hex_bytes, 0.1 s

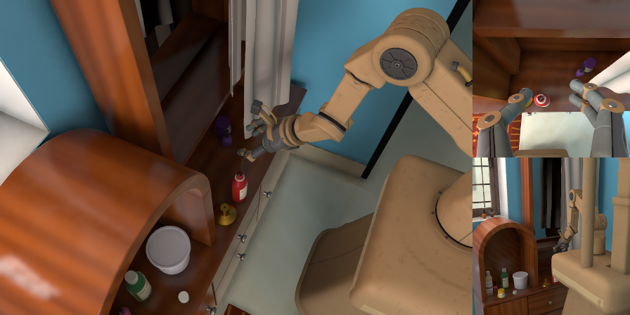R 28 716 488, -61 72 32, 41 -6 91, 45, tips 0 -30 122, 10 29 123, -10 29 123. Camera 1375, 0 85 53, 100 0 0

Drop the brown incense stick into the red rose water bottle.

8048027D5800800800927800800800800800800800800800
